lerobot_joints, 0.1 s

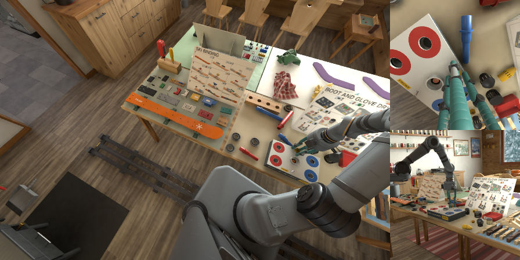R joints 43 -37 46 110 -7 28 -125, 532 -146 70, 0 0 -100, 93 37 0, 35. Torso joints 814. Base. Camera -10 205 826, 35 25 -90, 58 -81 0
{"j1.pos": 43.2, "j2.pos": -37.1, "j3.pos": 46.4, "j4.pos": 109.7, "j5.pos": -7.0, "j6.pos": 27.6, "j7.pos": -124.8, "grip.pos": 27, "t1.pos": 813.8, "forward.pos": 0.0, "left.pos": 0.0, "turn_left.pos": 0.0}

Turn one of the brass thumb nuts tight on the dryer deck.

{"j1.pos": 43.1, "j2.pos": -37.0, "j3.pos": 46.4, "j4.pos": 109.7, "j5.pos": -7.0, "j6.pos": 27.5, "j7.pos": -124.3, "grip.pos": 11, "t1.pos": 813.8, "forward.pos": 0.0, "left.pos": -0.1, "turn_left.pos": 0.0}
